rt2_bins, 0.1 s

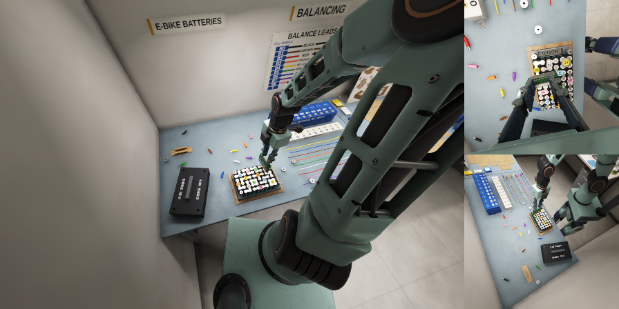R 379 29 180, 0 1 -100, -88 -48 -1, 31. Base. Camera -9 142 751, 56 6 -83, 10 -99 0

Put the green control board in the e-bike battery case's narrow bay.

0 125 115 128 129 129 120 218 128 128 128
